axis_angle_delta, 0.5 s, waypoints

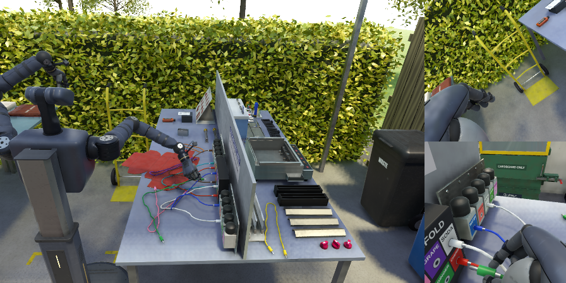R 249 -672 143, -3 -61 -79, -100 3 1, 1, tips 16 35 124, 16 58 125, 6 45 63, -10 44 55, -22 42 50. L 531 143 588, 0 0 -100, -100 0 0, 96, tips 15 12 123, 21 -106 124, 4 -106 125, -13 -107 122, -28 -104 102. Base. Camera -1119 -630 1081, 89 -7 -45, -6 -100 4

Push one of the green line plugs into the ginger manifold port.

right position: -0.2 -4.3 -7.8; rotation: 0.16 -0.37 0.91 0.4; gripper: 0.0; thumb: 0.4 3.2 -1.6; index: 0.6 -3.2 -1.7; middle: 0.0 0.0 0.0; ring: 0.0 0.0 0.0; little: 0.0 0.0 0.0
left position: -0.1 -0.1 0.0; rotation: 0.33 -0.94 -0.04 0.2
base: 0.0 0.0 0.0
